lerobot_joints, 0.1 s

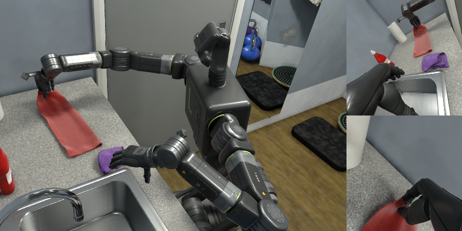R joints 91 26 -72 53 42 -98 83, 671 -317 968, -1 3 -100, 45 -89 -3, 1, tips 15 36 124, 21 51 126, 5 53 125, -12 47 122, -28 49 109. L joints 115 88 -83 129 107 -64 2, 366 267 1080, 13 -12 -98, -73 66 -17, 96, tips 15 9 124, 21 -103 125, 4 -102 126, -12 -103 122, -28 -102 104. Torso joints 252. Base. Camera 483 992 1920, -23 -74 -64, -97 23 9
{"right_j1.pos": 90.6, "right_j2.pos": 25.9, "right_j3.pos": -72.4, "right_j4.pos": 53.4, "right_j5.pos": 41.9, "right_j6.pos": -98.1, "right_j7.pos": 82.9, "right_grip.pos": 1, "right_thumb_x.pos": 15.2, "right_thumb_y.pos": 36.1, "right_thumb_z.pos": 123.8, "right_index_x.pos": 21.1, "right_index_y.pos": 50.7, "right_index_z.pos": 125.7, "right_middle_x.pos": 5.1, "right_middle_y.pos": 53.4, "right_middle_z.pos": 125.3, "right_ring_x.pos": -12.3, "right_ring_y.pos": 47.3, "right_ring_z.pos": 122.1, "right_little_x.pos": -27.6, "right_little_y.pos": 49.1, "right_little_z.pos": 109.2, "left_j1.pos": 115.3, "left_j2.pos": 88.5, "left_j3.pos": -83.2, "left_j4.pos": 128.9, "left_j5.pos": 107.2, "left_j6.pos": -63.8, "left_j7.pos": 2.1, "left_grip.pos": 100, "left_thumb_x.pos": 15.2, "left_thumb_y.pos": 8.9, "left_thumb_z.pos": 124.1, "left_index_x.pos": 21.4, "left_index_y.pos": -102.7, "left_index_z.pos": 125.3, "left_middle_x.pos": 4.0, "left_middle_y.pos": -102.1, "left_middle_z.pos": 125.6, "left_ring_x.pos": -12.5, "left_ring_y.pos": -102.7, "left_ring_z.pos": 121.8, "left_little_x.pos": -28.4, "left_little_y.pos": -101.7, "left_little_z.pos": 103.7, "t1.pos": 251.7, "forward.pos": 0.0, "left.pos": 0.0, "turn_left.pos": 0.0}

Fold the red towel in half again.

{"right_j1.pos": 91.1, "right_j2.pos": 25.9, "right_j3.pos": -72.5, "right_j4.pos": 54.3, "right_j5.pos": 41.4, "right_j6.pos": -99.0, "right_j7.pos": 83.2, "right_grip.pos": 0, "right_thumb_x.pos": 21.6, "right_thumb_y.pos": 78.9, "right_thumb_z.pos": 99.0, "right_index_x.pos": 18.0, "right_index_y.pos": 24.9, "right_index_z.pos": 111.6, "right_middle_x.pos": 5.3, "right_middle_y.pos": 39.1, "right_middle_z.pos": 118.1, "right_ring_x.pos": -12.3, "right_ring_y.pos": 47.3, "right_ring_z.pos": 122.0, "right_little_x.pos": -27.5, "right_little_y.pos": 49.8, "right_little_z.pos": 109.1, "left_j1.pos": 115.2, "left_j2.pos": 88.4, "left_j3.pos": -83.2, "left_j4.pos": 128.8, "left_j5.pos": 107.1, "left_j6.pos": -63.8, "left_j7.pos": 2.1, "left_grip.pos": 100, "left_thumb_x.pos": 15.2, "left_thumb_y.pos": 9.1, "left_thumb_z.pos": 124.7, "left_index_x.pos": 21.3, "left_index_y.pos": -102.7, "left_index_z.pos": 125.4, "left_middle_x.pos": 4.0, "left_middle_y.pos": -101.8, "left_middle_z.pos": 125.5, "left_ring_x.pos": -12.4, "left_ring_y.pos": -102.3, "left_ring_z.pos": 121.7, "left_little_x.pos": -28.4, "left_little_y.pos": -101.8, "left_little_z.pos": 103.6, "t1.pos": 251.7, "forward.pos": 0.0, "left.pos": 0.0, "turn_left.pos": 0.0}
